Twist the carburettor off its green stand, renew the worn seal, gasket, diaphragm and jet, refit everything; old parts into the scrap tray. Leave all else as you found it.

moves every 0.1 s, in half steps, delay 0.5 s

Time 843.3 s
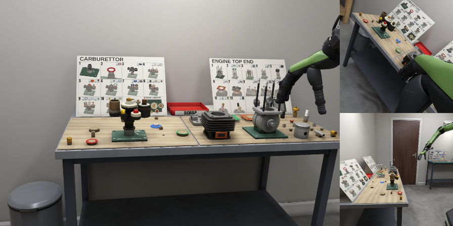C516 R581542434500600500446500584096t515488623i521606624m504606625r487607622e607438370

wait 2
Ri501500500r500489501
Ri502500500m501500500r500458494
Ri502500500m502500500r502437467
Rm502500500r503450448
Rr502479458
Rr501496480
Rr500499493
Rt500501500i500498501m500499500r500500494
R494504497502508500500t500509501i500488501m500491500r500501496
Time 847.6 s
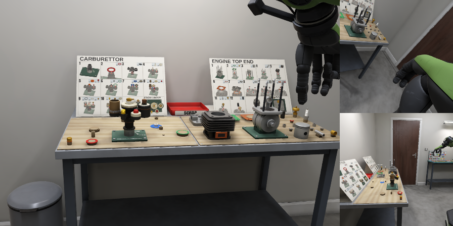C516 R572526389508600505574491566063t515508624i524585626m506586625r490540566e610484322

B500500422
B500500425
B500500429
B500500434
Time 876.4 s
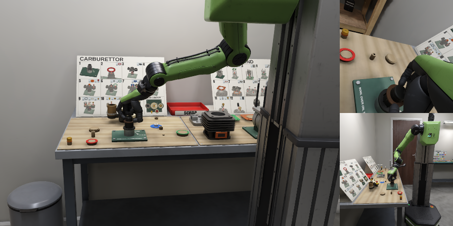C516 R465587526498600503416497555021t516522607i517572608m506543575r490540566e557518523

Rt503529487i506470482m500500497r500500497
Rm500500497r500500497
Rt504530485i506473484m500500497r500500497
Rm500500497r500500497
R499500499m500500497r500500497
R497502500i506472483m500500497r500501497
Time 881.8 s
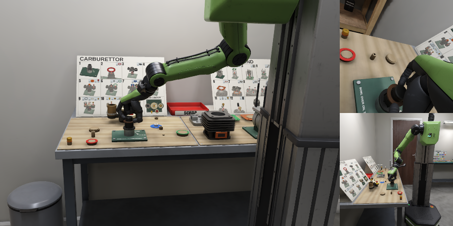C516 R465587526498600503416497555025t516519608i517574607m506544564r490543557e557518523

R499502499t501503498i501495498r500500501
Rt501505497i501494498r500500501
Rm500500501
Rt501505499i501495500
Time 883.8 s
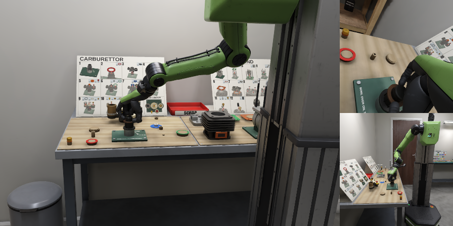C516 R465588526498600503416497554020t517524606i516574608m506544571r490540563e557518523

R499500501
R499498501m500500497r500501498
hold
R499496501
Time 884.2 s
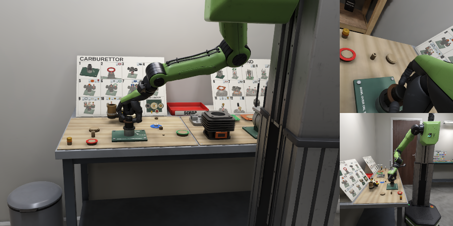C516 R465588526498600503416497554020t517524606i516574608m506544567r490540559e557518523

R499494501m500501499r500501499
R499494501
R499492501
hold
R499492499t503530483r500501500
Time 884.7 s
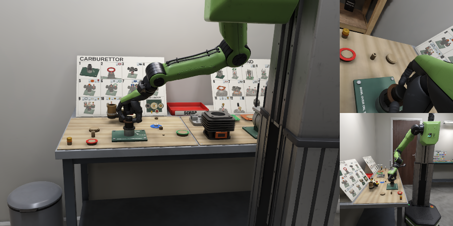C516 R465588526499600503416497554020t517524607i516574608m506544564r490542557e557518523

R499490499
R499490499
R499490499
Rt501531481
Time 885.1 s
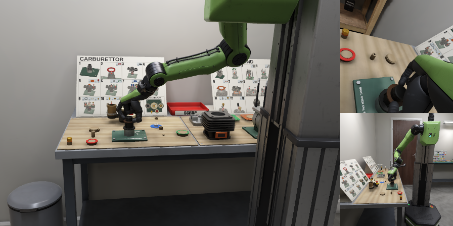C516 R465587526499600503416497555020t518524608i516573608m506545563r490543556e557518523

R500492497
R500490497501500501500
hold
R500492497
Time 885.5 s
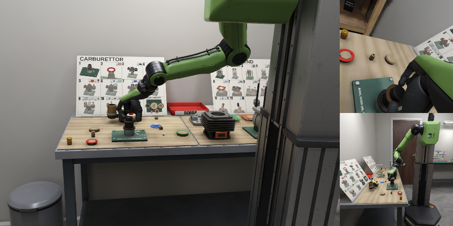C516 R465586526498600503416497555020t519524608i516573608m506545563r490543556e557517524

R500490497
hold
R500490497
hold
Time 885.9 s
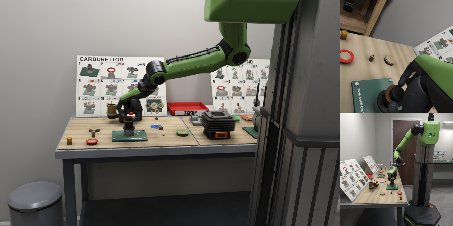C516 R465586526498600503416497555020t519524609i516572608m506545563r490543556e557517524

R500490497
hold
R500490497
hold
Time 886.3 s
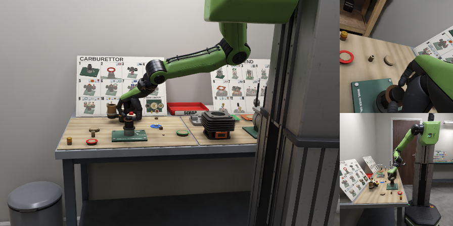C516 R465585526498600503416497555020t519524609i516573608m506545563r490543556e557516524

R501492499
R501492499
R500490497
R500488497
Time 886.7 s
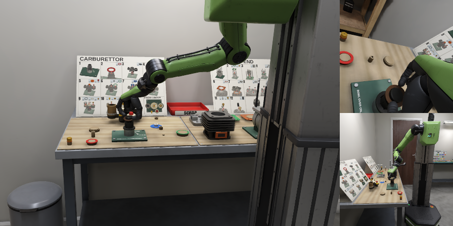C516 R465584526498600504416496555020t519524609i516573608m506545563r490543556e557516525

R501488499501500501500
R501486501
R501478501501500501500t500530479i506470483
R503484500
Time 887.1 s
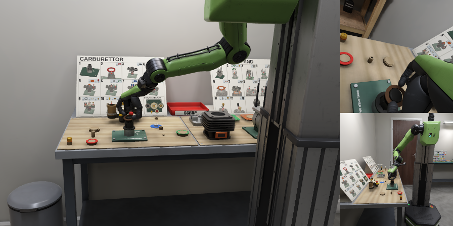C516 R465583526498600504416496555020t519524609i516573608m506545563r490543556e557515526

hold
hold
Rt503528483i505468481
R501500501t504527485i505466479
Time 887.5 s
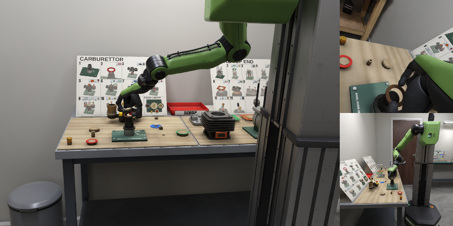C516 R464580526497600505416495555020t519524609i516573608m506545563r490543556e557513528

R512498519499506501500
R527496541499512501500
R545496566497520500500
R559498584499526499500
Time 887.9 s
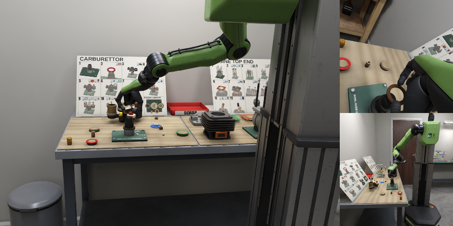C516 R465578526496600505416494555018t515527605i518576610m506545563r490543556e557512529

R565500595501532496500
R568502598505536494500
R570504598508536494500t505526487i506466478
R570504598510536495500
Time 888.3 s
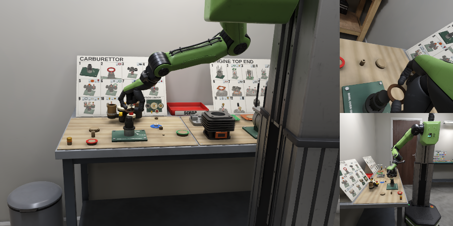C516 R469578532496600504420494560018t515527605i517576610m506545563r490543556e558502537

R572504599513538498500
R570506598514538499500
R569506599516534501500t503528486i506467481
R565504601514528502500
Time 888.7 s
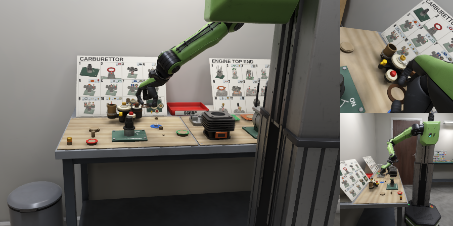C516 R483578554500600506437495577019t515527605i517576610m506545563r490543556e554482549

R557504607512524505500
R545504610509518505500
R534504616503510508500
R520504620499500510500
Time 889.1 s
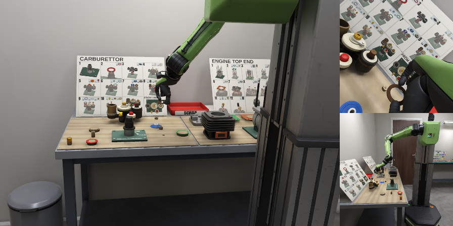C516 R499579576504599515460488591020t517525606i517575608m506545563r490543556e552476551

R509502611498494511500
R500502600499490513500
R496502581502490513500
R494502557505492510500
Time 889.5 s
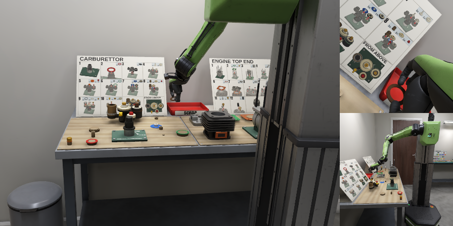C516 R511581603502598521477480595019t516526606i518575608m506545563r490543556e554478550

R493500534505494507500
hold
hold
hold
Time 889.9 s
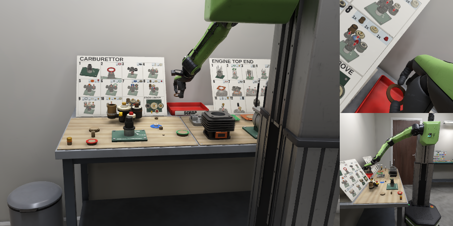C516 R513581623493598520474479594019t516526606i518575608m506545563r490543556e552490546

hold
hold
R499500499t505528485
R499500499
